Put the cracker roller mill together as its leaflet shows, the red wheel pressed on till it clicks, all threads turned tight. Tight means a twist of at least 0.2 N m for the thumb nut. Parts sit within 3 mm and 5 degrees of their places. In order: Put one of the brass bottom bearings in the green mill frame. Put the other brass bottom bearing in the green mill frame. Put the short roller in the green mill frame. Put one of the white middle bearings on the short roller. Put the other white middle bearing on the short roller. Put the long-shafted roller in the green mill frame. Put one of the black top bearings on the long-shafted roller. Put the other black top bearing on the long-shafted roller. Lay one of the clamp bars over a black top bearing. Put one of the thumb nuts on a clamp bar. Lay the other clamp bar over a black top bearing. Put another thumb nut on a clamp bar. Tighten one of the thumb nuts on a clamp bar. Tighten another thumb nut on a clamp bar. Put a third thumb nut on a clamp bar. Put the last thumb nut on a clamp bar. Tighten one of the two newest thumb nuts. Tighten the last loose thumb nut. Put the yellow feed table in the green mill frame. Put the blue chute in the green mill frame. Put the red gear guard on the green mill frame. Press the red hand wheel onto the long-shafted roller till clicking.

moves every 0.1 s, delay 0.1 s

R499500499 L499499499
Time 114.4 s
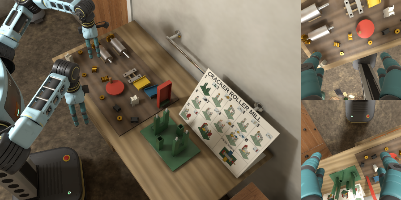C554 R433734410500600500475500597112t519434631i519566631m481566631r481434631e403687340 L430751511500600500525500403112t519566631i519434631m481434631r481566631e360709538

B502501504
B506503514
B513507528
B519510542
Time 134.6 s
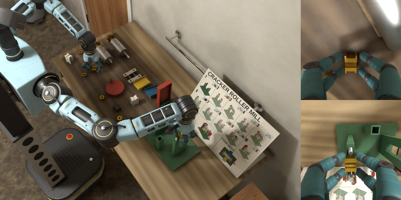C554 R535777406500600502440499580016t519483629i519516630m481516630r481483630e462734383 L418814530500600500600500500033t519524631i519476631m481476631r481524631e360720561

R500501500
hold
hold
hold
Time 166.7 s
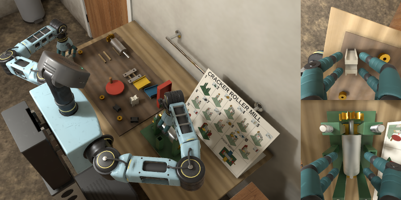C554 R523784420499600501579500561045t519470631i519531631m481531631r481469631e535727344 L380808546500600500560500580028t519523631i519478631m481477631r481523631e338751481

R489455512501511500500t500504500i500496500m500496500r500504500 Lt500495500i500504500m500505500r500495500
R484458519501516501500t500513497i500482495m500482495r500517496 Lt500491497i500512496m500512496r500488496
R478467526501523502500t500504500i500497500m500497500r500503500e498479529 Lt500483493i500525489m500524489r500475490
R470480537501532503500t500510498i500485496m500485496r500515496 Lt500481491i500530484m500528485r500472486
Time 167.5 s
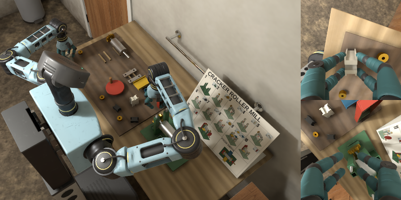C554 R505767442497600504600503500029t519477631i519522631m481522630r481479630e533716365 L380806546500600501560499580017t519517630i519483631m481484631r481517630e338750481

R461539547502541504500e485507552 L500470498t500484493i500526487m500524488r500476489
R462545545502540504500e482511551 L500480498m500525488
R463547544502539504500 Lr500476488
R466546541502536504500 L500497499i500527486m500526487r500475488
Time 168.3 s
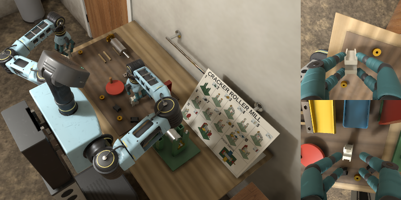C554 R480796472493599508563511423033t519475631i519524631m481525631r481475631e518724399 L380797546500600501560500580017t519517630i519483631m481484631r481517630e338749482

hold
hold
hold
hold
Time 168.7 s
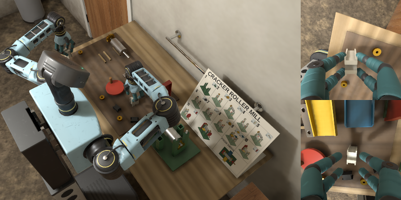C554 R478799474493599510558512420033t519476631i519524631m481525631r481475631e516727402 L380797546500600500560500580017t519517630i519483631m481484631r481517630e338749482

hold
R500500498
R501501498
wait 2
R500499499
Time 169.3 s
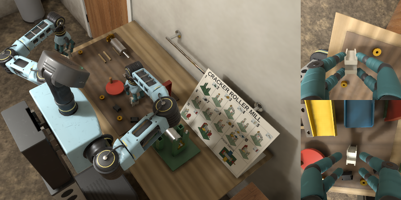C554 R479799473493599510559512420033t519476631i519524631m481525631r481475631e517727401 L380797546500600500560500580017t519517630i519483631m481484631r481517630e338749482

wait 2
R499510499500504500500
R499520500500507500500
R499524500500507500500
R499520500
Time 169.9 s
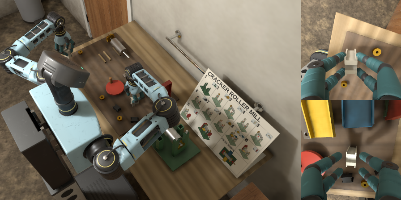C554 R479803474493599510555512418033t519476631i519524631m481525631r481475631e516728402 L380797546500600500560500580017t519517630i519483631m481484631r481517630e338749482

R500512499
hold
hold
hold
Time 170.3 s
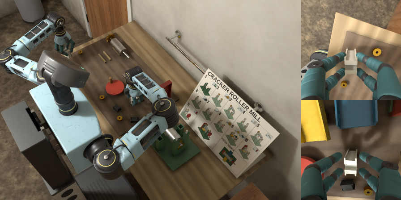C554 R479808474494599510552512416033t519476631i519524631m481525631r481475631e516731403 L380797546500600500560500580017t519517630i519483631m481484631r481517630e338749482

Rt500505500i500495500m500495500r500505500
hold
Rt500505500i500495500m500495500r500505500
Rt500504500i500495500m500495500r500505500
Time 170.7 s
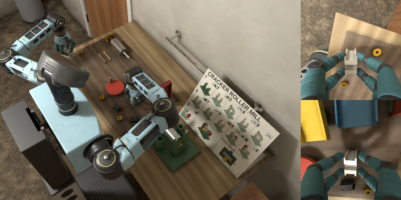C554 R479808474494599510552512416025t519480631i519521631m481521631r481479631e516731403 L380797546500600500560500580017t519517630i519483631m481484631r481517630e338749482

Rt500507498i500489497m500489497r500511497
Rt500518492i500472487m500472487r500528487
Rt500527485i500460474m500461474r500539474 L501498497
Rt500523488i500464478m500465478r500535478 L507491492500503500500e501502501
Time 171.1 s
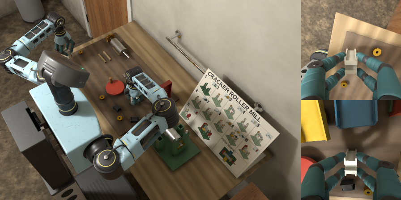C554 R479808474494599510552512416017t519484630i519517631m481517631r481483630e516731403 L380797546500600500560500580017t519517630i519483631m481484631r481517630e338749482

Rt500521490i500466480m500466480r500532481 L516483485500506500500
L529474476500512500500i500528485m500527486r500474487e501491505
Ri500465479 L542469468500517500500e504483511
L555471465500521500500e510479520
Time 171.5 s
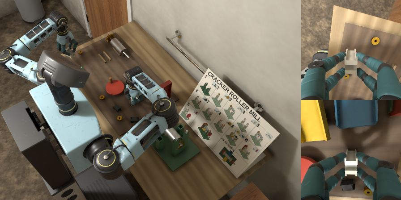C554 R479808474494599510552512416017t519484629i519517631m481517631r481484630e516731403 L387790541500600501567499574017t519517630i519484631m481484631r481517630e338749482

R500498498 L566475465499524500500
R502488497500501500500 L572480469499526500500
R507475495500502500500 L576482472499526500500
R515459491500504500500 L576483472499524500500t500483493i500529484m500528485r500473486
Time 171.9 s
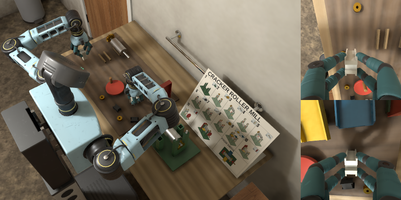C554 R479806474494599510552512415017t519484629i519517631m481517631r481484630e516730403 L411782530499600501586500551017t518517630i519484631m481484631r481517630e344742492

R522446487500506500500 L575484468499523499500
R529437483500508500500 L573485462500522499500i500529485
R533433480500509500500 L570486456500521499500
R536433479499510500500 L565486450500520499500e561476523
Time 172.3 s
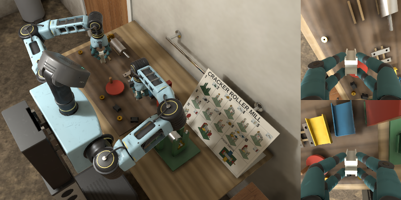C554 R488787470495599511545513412017t519484629i519517631m481517631r481484630e521721395 L438776520499600501597501525017t518517630i519484631m481484630r481517630e361734507

R537436478499510500500 L560486445499520499500e562473516
R539448477499511500500e506478471 L554485440499521499500e562473511
R542463475499512500500 L549485435499521499500
R550482472499514500500 L544485430499522499500
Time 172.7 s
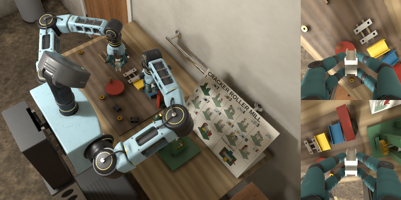C554 R502766462496599512533513406017t519484629i519517631m481517631r481484630e525712384 L460772501499600501600501499017t518517630i519484631m481484630r481517630e384725515

R559498468499516500500t500520491r500532482 L538485426499522500500
R565511464499518500500 L535484424499524500500
R566521463500518499500 L534483424499525499500e565480479
R564529464500518499500 L537483427499526499500e565481472
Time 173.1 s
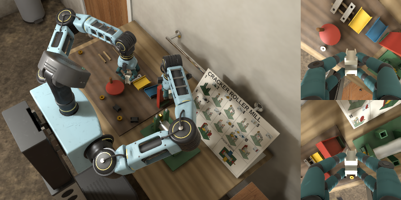C554 R523765452498599512513512402017t519484629i519517631m481517631r481484630e530712371 L475766476498600502596502471017t518517630i519484631m481484630r481517630e407718514

R561535465500517499500 L543484431499526500500e566484464
R557537468500516499500 L550486436499526500500
R551536471500514499500 L555491440499526500500
R541529477500512499500 L555496445499525499500
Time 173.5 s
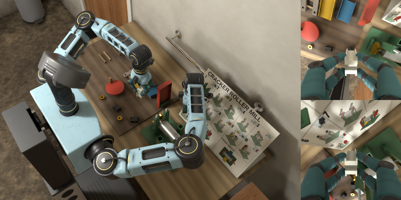C554 R546778441500599512493512401017t519484629i519517631m481517631r481484630e534719359 L492761452498600502581503442017t518517630i519484631m481484630r481517630e432711502

R529522483500509499500 L551501450499523499500
R515512491 L540505460499518498500
L528507471499513498500
R500500500t500519492i500466479r500531483 L515505484499507498500
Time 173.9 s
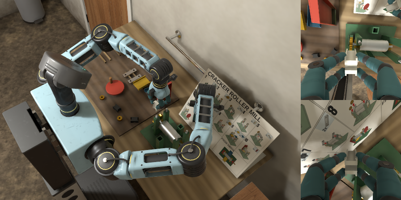C554 R556785435502599512483513402017t519484629i519517631m481517631r481484630e535723355 L510761436497600502563503423017t518517630i519484631m481484630r481517630e451713484

L506502494
hold
hold
hold
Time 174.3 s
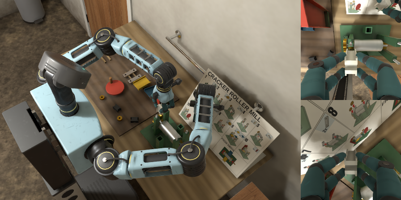C554 R557785435502599512483512402017t519484630i519517630m481517630r481484630e535723355 L513762433498600502560502420017t518517630i519484631m481484630r481517630e454714480

Ri500467480m500467480r500530483
Rt500519492m500467481
R497499501i500467481 L498500501
R497499502 L498500502
Rr500530484
hold
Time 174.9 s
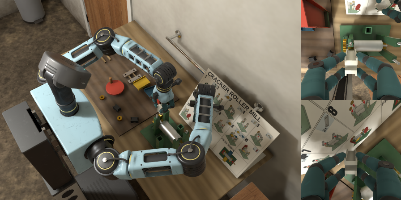C554 R556785435502599512483513402017t519484630i519517630m481517630r481484630e535723355 L513763433499600501560502420017t518517630i519484631m481484630r481517630e454714480

R498499500
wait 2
L497508500
L496517500499499499500
L497519500
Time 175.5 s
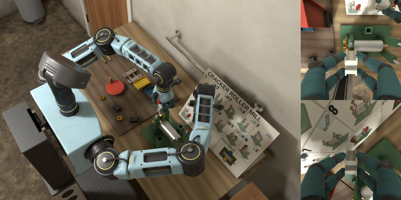C554 R556785436502599512483513402017t519484630i519517630m481517630r481484630e535723355 L513763434499600501560502420017t518517630i519484631m481484630r481517630e454714480

L498515501
L498510500
L498507500
Rt500518492i500468481m500468481r500529484
